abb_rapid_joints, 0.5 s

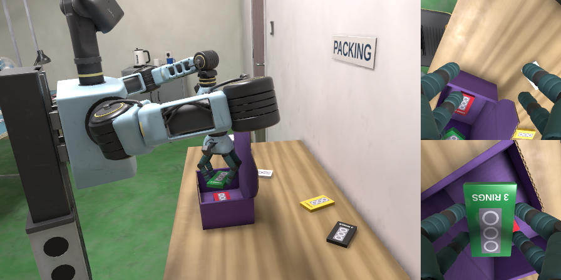R joints 105 40 -106 126 -85 79 132, 353 -98 130, 0 -1 -100, -68 73 -1, 48, tips 19 -32 131, 19 32 131, -19 32 131, -19 -32 131. L joints 89 45 -75 108 -86 104 71, 443 163 220, 0 0 -100, 99 13 0, 65, tips 19 41 131, 19 -41 131, -19 -40 131, -19 41 131. Torso joints 651. Base. Camera 0 -898 548, 36 87 -33, 91 -40 -7
T_ROB_R: MoveAbsJ [104.9,39.5,-106.0,126.4,-84.8,78.9,131.9], vmax, fine, tool0;
T_ROB_R: g_MoveTo 47.5;
T_ROB_R: Set_thumb [18.6,-32.2,130.6];
T_ROB_R: Set_index [18.6,31.5,131.0];
T_ROB_R: Set_middle [-18.6,31.7,131.2];
T_ROB_R: Set_ring [-18.6,-31.9,131.0];
T_ROB_L: MoveAbsJ [89.4,45.5,-74.7,108.2,-85.7,104.4,70.5], vmax, fine, tool0;
T_ROB_L: g_MoveTo 65.5;
T_ROB_L: Set_thumb [18.6,40.9,130.9];
T_ROB_L: Set_index [18.6,-40.8,131.3];
T_ROB_L: Set_middle [-18.6,-40.4,131.0];
T_ROB_L: Set_ring [-18.6,40.6,131.2];
Set_torso [651.0];
Set_base [0.0,0.0,0.0];

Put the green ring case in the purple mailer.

T_ROB_R: MoveAbsJ [101.6,30.1,-103.9,117.1,-85.1,78.5,103.3], vmax, fine, tool0;
T_ROB_R: g_MoveTo 32.7;
T_ROB_R: Set_thumb [18.6,-30.4,130.1];
T_ROB_R: Set_index [18.6,27.4,130.6];
T_ROB_R: Set_middle [-18.6,28.0,130.8];
T_ROB_R: Set_ring [-18.6,-27.7,130.6];
T_ROB_L: MoveAbsJ [89.3,45.6,-74.6,108.3,-85.7,104.3,70.6], vmax, fine, tool0;
T_ROB_L: g_MoveTo 66.3;
T_ROB_L: Set_thumb [18.6,41.3,130.9];
T_ROB_L: Set_index [18.6,-41.1,131.3];
T_ROB_L: Set_middle [-18.6,-41.6,131.0];
T_ROB_L: Set_ring [-18.6,41.0,131.2];
Set_base [0.1,0.1,0.0];
